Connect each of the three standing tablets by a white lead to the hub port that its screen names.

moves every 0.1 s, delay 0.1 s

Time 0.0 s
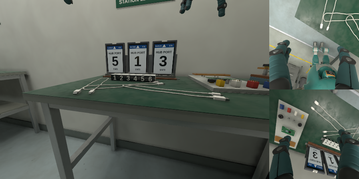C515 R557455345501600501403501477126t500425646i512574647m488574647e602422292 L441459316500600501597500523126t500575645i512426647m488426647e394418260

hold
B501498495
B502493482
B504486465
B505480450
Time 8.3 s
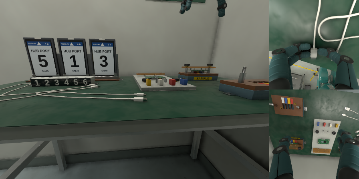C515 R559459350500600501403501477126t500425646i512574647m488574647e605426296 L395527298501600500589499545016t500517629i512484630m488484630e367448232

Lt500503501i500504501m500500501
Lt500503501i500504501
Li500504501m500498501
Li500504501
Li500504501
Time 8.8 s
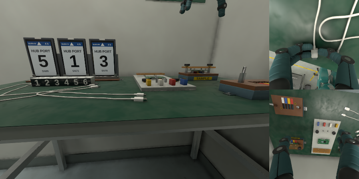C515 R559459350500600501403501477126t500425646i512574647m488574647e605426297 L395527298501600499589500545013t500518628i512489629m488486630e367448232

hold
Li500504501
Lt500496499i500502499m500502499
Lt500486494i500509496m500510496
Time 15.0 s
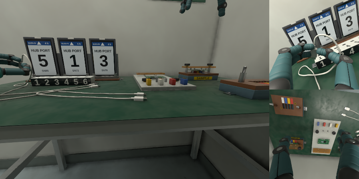C515 R559458350501600501403501477126t500425646i512574647m488574647e605426296 L396502353506488599593538499008t500514629i512493630m488486631e367463242

L499507523492490474500e508498522
L499509522494493483500e509499522
L499508519496496493500e508504518
L499506511498498498500
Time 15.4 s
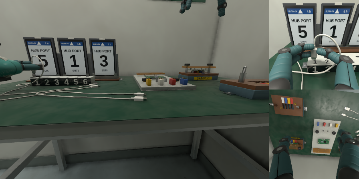C515 R560458350501600501403501477126t500425646i512574647m488574647e605426296 L396505363492500600600503508008t500514629i512493630m488486631e370463250

hold
hold
hold
hold
L501502503
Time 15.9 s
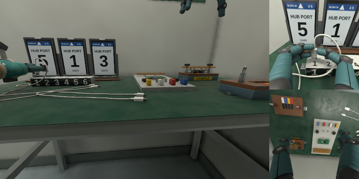C515 R559459350501600501403501477126t500425646i512574647m488574647e605426296 L396506366490502599599502510008t500514629i512493630m488486631e371464253

L502503505
L502504506
L502504506
L501504506
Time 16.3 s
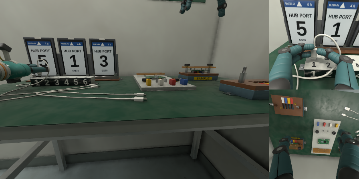C515 R559459350501600501403501477126t500425646i512574647m488574647e605426296 L396508368490502599599502510008t500514629i512493630m488486631e372465254

L500504505
L500504504
L500504503
L500504502
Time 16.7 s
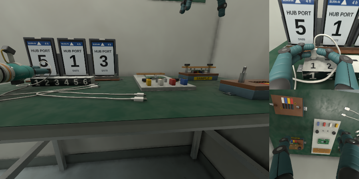C515 R559459350501600501403501477126t500425646i512574647m488574647e605426296 L397509370490502599599502510008t500514629i512493630m488486631e373467257

L500504500
L500505499
L500507499
hold
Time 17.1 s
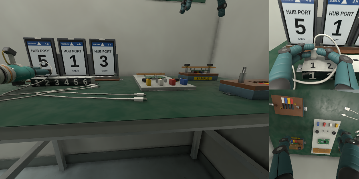C515 R559459350500600501403501477126t500425646i512574647m488574647e605426296 L397510370490501599599502510008t500514629i512493630m488486631e373468257

L500506499
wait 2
L500508498
L500509498
L500511498
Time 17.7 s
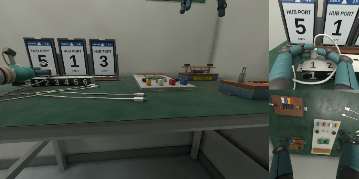C515 R560459350500600501403501477126t500425646i512574647m488574647e605426297 L396510370490501599599502510008t500514629i512493630m488486631e373468257

L500513498
L500514497
L501515497
L501516497
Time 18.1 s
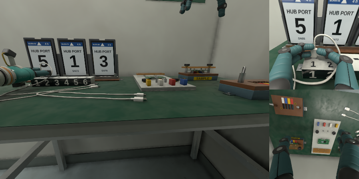C515 R560459350500600501403501477126t500425646i512574647m488574647e605426297 L396511370490500599599502510008t500514629i512493630m488486631e373469257

L500518497i500520487m500522486
hold
hold
L501513497
